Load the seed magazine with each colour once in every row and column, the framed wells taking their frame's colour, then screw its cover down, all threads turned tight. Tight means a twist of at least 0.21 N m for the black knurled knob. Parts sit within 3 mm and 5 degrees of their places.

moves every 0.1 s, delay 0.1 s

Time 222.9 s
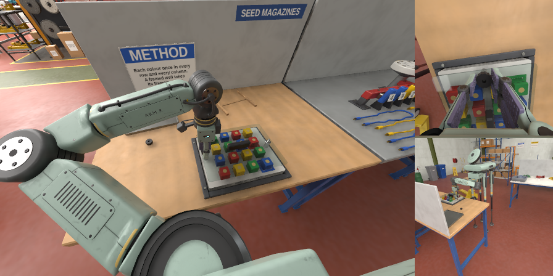C548 R498603329499600500501500600030e419557289

R500501501500555500500e500503501
R500501501500555500500e500501500
R500501501500557500500e500501500
R500501500500556500500e500501500
R500501500500548500500e500505502
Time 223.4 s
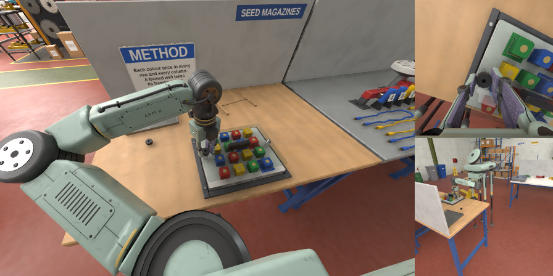C548 R498603329500600501581500559030e418558289

R500501500500536500500e500498499
R500500500500528500500e500494497
R500500500500524500500
R500500500500524500500e501506503
R500500500500524500500e500496498
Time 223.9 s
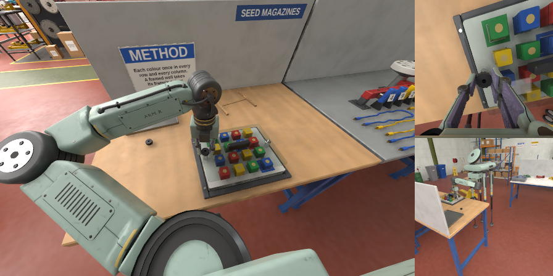C548 R498603329500600501600500497030e418558289

R500500500500519500500e501490496
R500500500500510500500
hold
hold
R500500500500506500500
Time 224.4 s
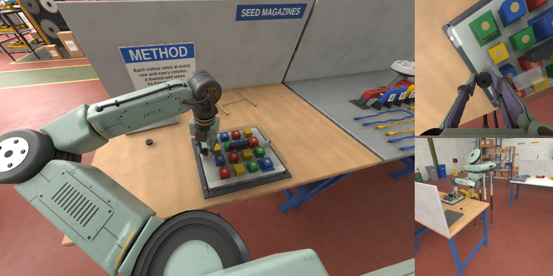C548 R498603329500600501596500472030e418557288

R500500500500510500500e500502501
R500500500500508500500
hold
hold
R500500499500501500518
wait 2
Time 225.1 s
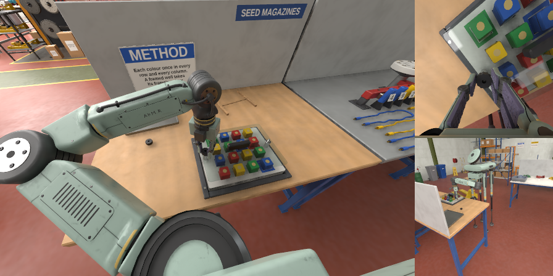C548 R498603329500600501593500464030e418557289

hold
hold
hold
hold
hold
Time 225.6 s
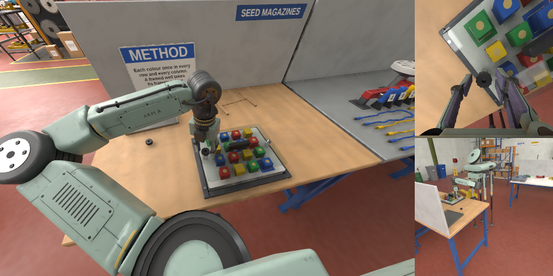C548 R498603329500600501593500463048e418557288

hold
R500495500
R500488501
R497479502500499500500
R491476503500497500500
R479486508500492500500e495493485
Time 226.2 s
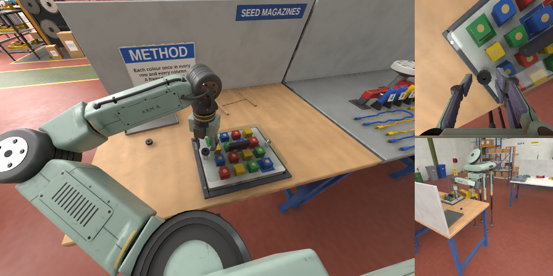C548 R498598329501600501593500464048e419556288

R467500513499486500500
R460508516499482500500e488503475
R458511517500482500500e491491470
R457511517501482501500e493490472
R458511516501483501500e494499479
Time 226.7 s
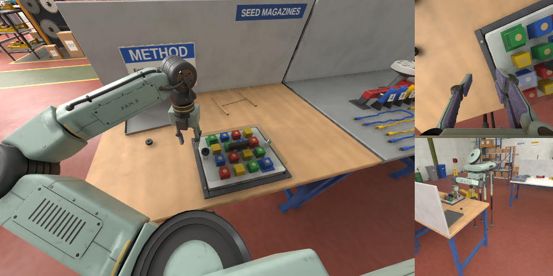C548 R481598336501600500599499488048e414554277

R458512517500483500500e494505484
R457512517500482500500e495505487
R457511517500482501500
R457511517501482501500
R457511517501482501500e497506494
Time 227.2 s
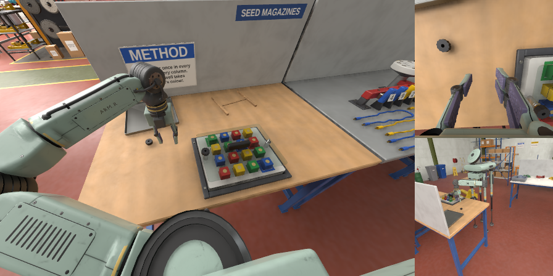C548 R458604345501600500598499520048e411555269

R458511517500482501500e498504496
R461510516500484501500e499503499
R464510515501485500500e499504500
R474507510501489500500
R484504506500493501500
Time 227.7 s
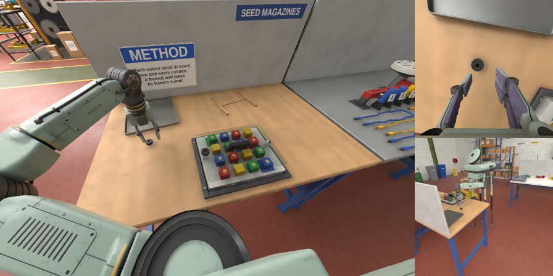C548 R438609353500600500588500547048e410558267

R493502503500497501500
hold
hold
R501499500
hold
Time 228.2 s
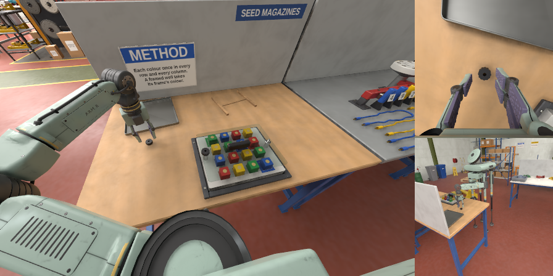C548 R432611355500600500583500555048e410559268

hold
hold
R501500501
hold
hold
hold
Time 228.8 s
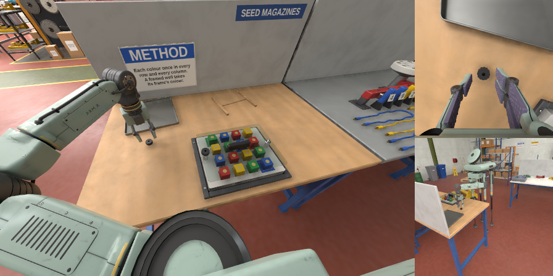C548 R433611355500600500584500555048e410559268

R500504499
R500509500
R500516500
R501519500
R501517500
R500511500e500502501
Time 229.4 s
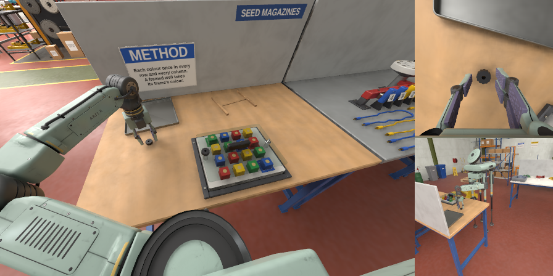C548 R433616355500600500584500555048e409562268

R500506500
hold
R500500500
hold
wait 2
R500500500500500500470
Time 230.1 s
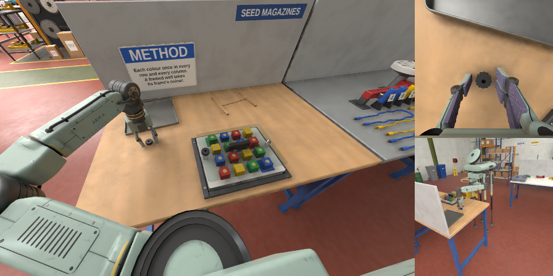C548 R433619355500600500584500555048e409563268

hold
hold
hold
hold
hold
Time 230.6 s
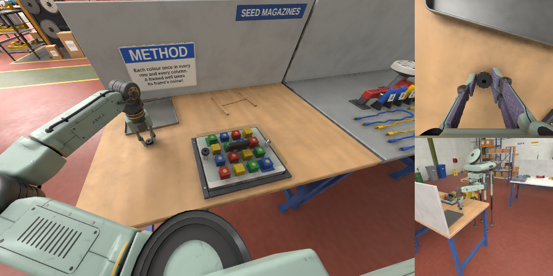C548 R433619355500600500584500555030e409563268

R500497500
R500491500
R504482500500499500500
R510474499499497500500
R521474498499492501500e505482505
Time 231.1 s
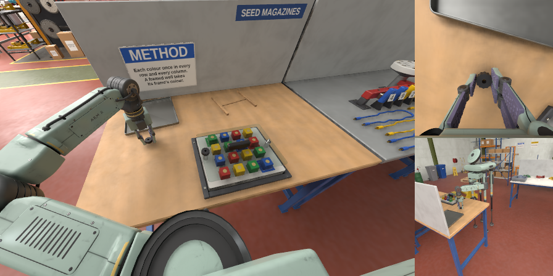C548 R433616355500600501583500555030e410561268

R533481497500486500500e506482507
R541487497500482500500e507484510
R545490497500481500500e508485512
R547491497500481499500e509485514
R546491496500481499500e510485515
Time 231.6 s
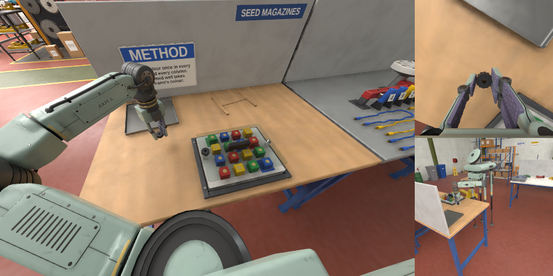C548 R448606354499600500569501572030e413552272

R545491496500481499500e511484516
R546491496500481499500e510493520
R545492497500481500500e510500524
R546492497500481500500e513495524
R547491496499481500500e515495526
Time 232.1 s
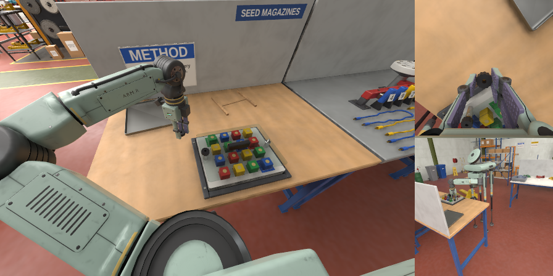C548 R475601352499600500537500593030e418547282

R546490496500481499500e516499528
R545492497500481499500e517498527
R545492497500481499500e519500529
R546491496500481500500e522497528
R547491496500481500500e526492527
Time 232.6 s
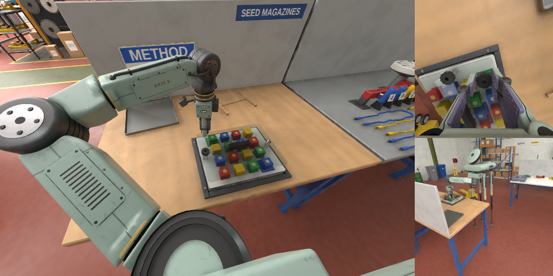C548 R500596350499600500503500600030e428545297

R546491496500481499500e527497528
R546491497500481499500e528497527
R545492497500481499500e531498527
R545491496500481500500e533499526
R546491496500480500500e535497524
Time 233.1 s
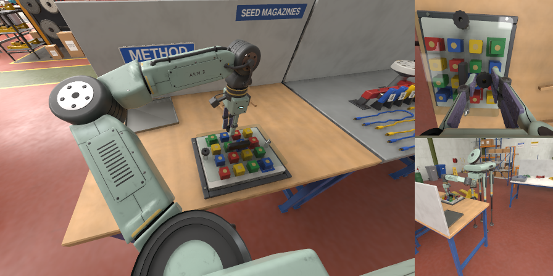C548 R525592348500600500469500595030e443542311

R546491496500480499500e537500524
R545496497500484499500e536501521
R545505497500487499500
R542514497500492500500
R539521496
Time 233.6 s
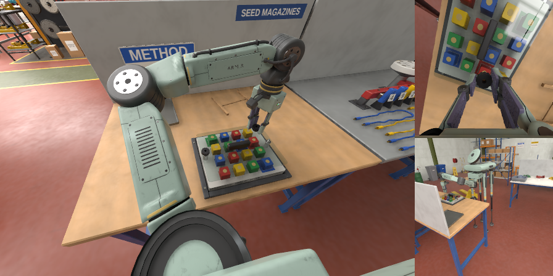C548 R549589346500600499440501580030e463542323

R531521497
R521516498501500499500e516504507
R511509500e507500502
R504503500
hold
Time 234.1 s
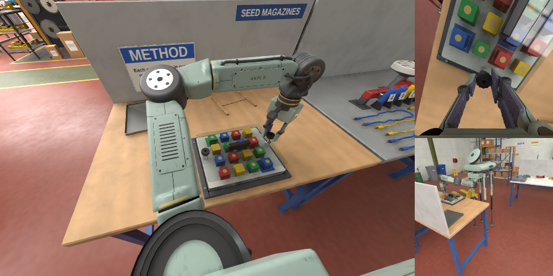C548 R563598344500600500438500578030e475544328

hold
hold
hold
R499500500
hold
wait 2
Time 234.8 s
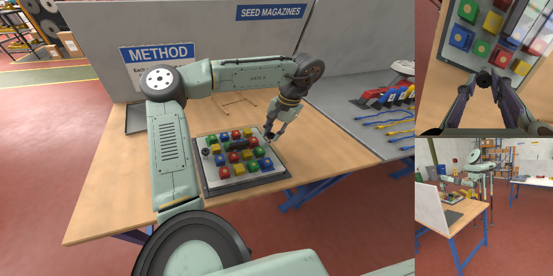C548 R563598344500600500438500579030e474544328

R500502499
R500504499
R500505499
R501506500
R501506500
R500506500
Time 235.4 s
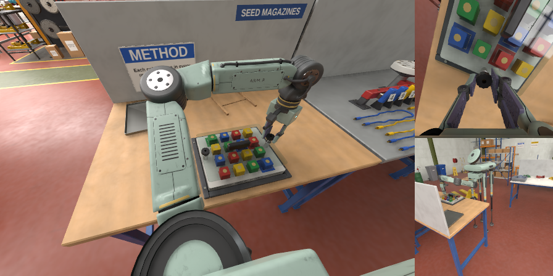C548 R563600344500600500438500579030e474545329

R499505500
R500504500
R500503500
R500500500
hold
hold
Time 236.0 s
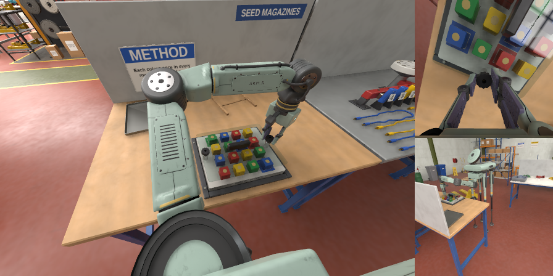C548 R563602344500600500438500579030e474546329

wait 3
R500500500500521500500
R500500499500543500500e501513505
R500500499499551500500
R500500499500552500500e501514505
R500500499500553500500
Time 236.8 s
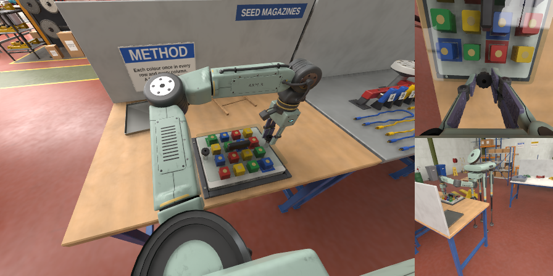C548 R563602344500600500473500596030e474550331

R500500499500553500500e502513504
R500500499500553500500
R500500499500552500500e503513504
R500500499500553500500e500503501
R499500499500552500500e499493498
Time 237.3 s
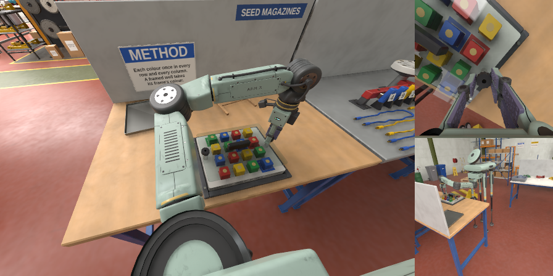C548 R563602344500600500564500577030e475558333

R499500499500552500500
R499500499500553500500e501508502
R499500499500554500500e500496499
R499500499500553500500e499493498
R499500499500552500500
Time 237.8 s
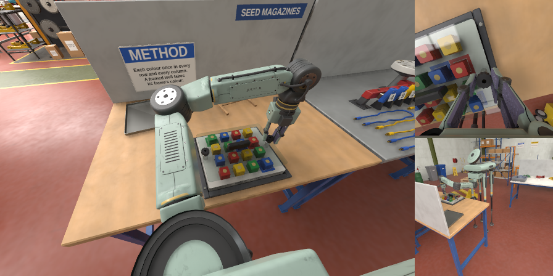C548 R563602344500600500598500482030e475557333

R499500499500553501500e502511503
R499500499500552501500
R499500499500549501510e502511503
R499500499500531501508
hold
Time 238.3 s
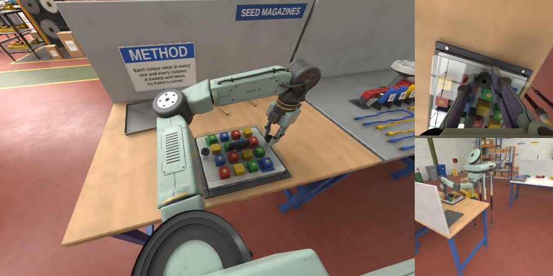C548 R563602344501600500543500410030e476562334

hold
R500500500500496500500
R500500500500477500500e498493498
R500500500500456500500
R500500500500447500500e498488497
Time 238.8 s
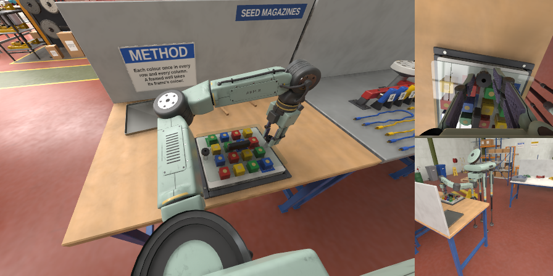C548 R563602344500600500539500408038e476562334

R500499500500445500500
R499500500500445500500e497486496
R500500500500444500500
R500500499500445500500e498485495
R501500500500445500500
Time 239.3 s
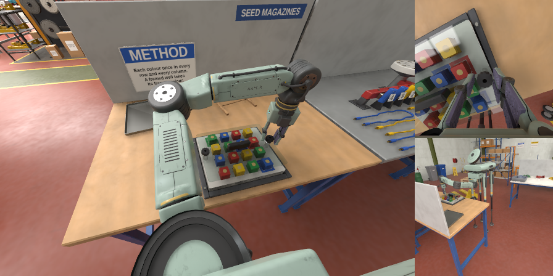C548 R563602344499600500600501492038e475555332

R500499500500445500500e499484495
R500500500500443500500
R500500499500444500500
R500500500500444500500e499497498
R500500500500444500500
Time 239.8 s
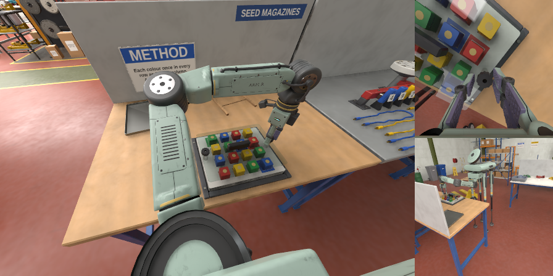C548 R563602344499600500559501581038e475548330

R500500500500443500500e499503501
R500499500500444500500
R500500500500444500500
R500500500500445500500e500501500
R500500500500444500500
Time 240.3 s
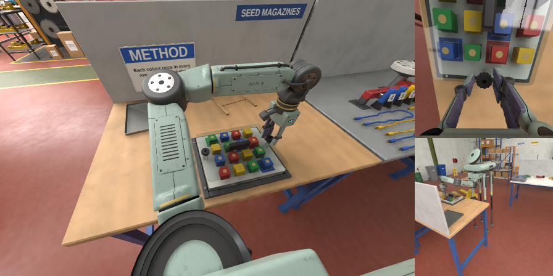C548 R563602344500600499471501596038e474546329

R500501501500445500500e500505502
R500500501500444500500
R501500500500443500500e500503501
R500500500500443500500e500501500
R500500500500445500500
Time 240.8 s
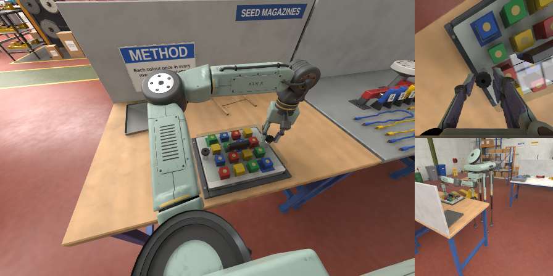C548 R563602344500600499403500524038e474547330

R500500500500445500500e500500500
R500500500500445500500
R500500500500445500500
R500499500500444500500
R500500500500447500500e500500500
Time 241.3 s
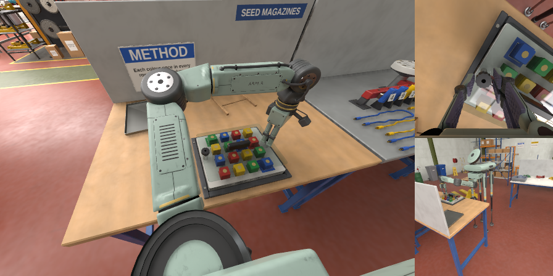C548 R563602344500600500436500423038e474545329

R500500500500468500500
R500501500500488500500
hold
R500500500500500500480
hold
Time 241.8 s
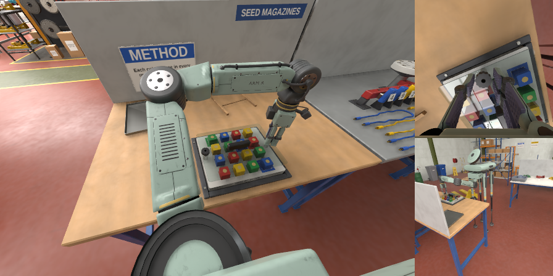C548 R563602344500600500482500402038e474545329

hold
hold
hold
hold
R500500499500504500500
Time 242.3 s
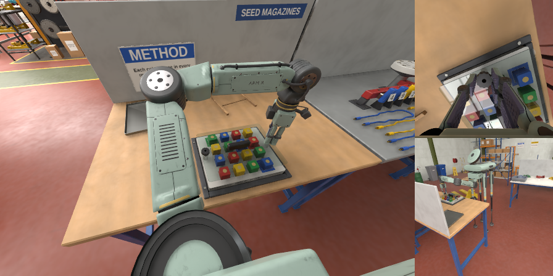C548 R563602344500600500482500402030e474545329

R500500499500523500500
R500500499500543500500
R500500499500554500500
R500500499500556500500e501514505
R499500499500558500500
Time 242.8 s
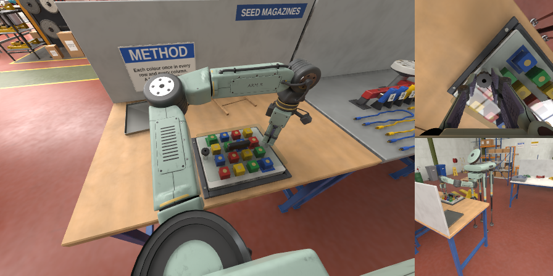C548 R563602344500600500436500423029e474551331

R499500499500556500500
R499500499500557500500e501514504
R499500499500557500500
R499500499500558500500e501504501
R499500499500557500500e499497499
